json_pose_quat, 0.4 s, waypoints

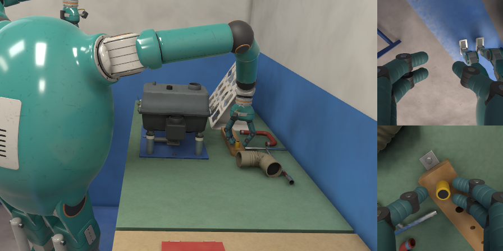R 484 -444 52, 1 0 -100, 1 100 0, 30, tips 0 -24 145, 12 23 146, -12 23 147. L 402 277 335, 1 4 -100, -25 -97 -4, 30, tips 0 24 146, 12 -23 146, -12 -23 146. Base. Camera -873 -826 572, 87 38 -32, 42 -90 7
{"right": {"position": [0.484, -0.444, 0.052], "rotation": [0.003, 0.006, 1.000, 0.001], "gripper": 0.030, "thumb": [0.000, -0.024, 0.145], "index": [0.012, 0.023, 0.146], "middle": [-0.012, 0.023, 0.147]}, "left": {"position": [0.402, 0.277, 0.335], "rotation": [0.021, -0.992, 0.126, 0.000], "gripper": 0.030, "thumb": [0.000, 0.024, 0.146], "index": [0.012, -0.023, 0.146], "middle": [-0.012, -0.023, 0.146]}, "base": [0.000, 0.000, 0.000]}

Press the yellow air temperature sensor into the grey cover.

{"right": {"position": [0.484, -0.443, 0.050], "rotation": [0.003, 0.005, 1.000, 0.001], "gripper": 0.021, "thumb": [0.000, -0.019, 0.145], "index": [0.012, 0.019, 0.146], "middle": [-0.012, 0.018, 0.147]}, "left": {"middle": [-0.012, -0.024, 0.146]}}
